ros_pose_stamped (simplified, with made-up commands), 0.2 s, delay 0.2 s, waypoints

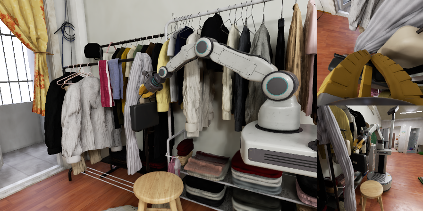R 798 -115 957, 83 -13 -54, 16 -87 46, 1. Camera 59 824 1069, 54 -83 -15, -84 -54 -5
pose: {position: {x: 0.7982, y: -0.1150, z: 0.9574}, orientation: {x: 0.857, y: 0.183, z: 0.450, w: 0.172}}
gripper: {position: 0.0009}

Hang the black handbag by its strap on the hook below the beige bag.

pose: {position: {x: 0.7932, y: -0.1164, z: 0.9489}, orientation: {x: 0.848, y: 0.218, z: 0.442, w: 0.195}}
gripper: {position: 0.0011}
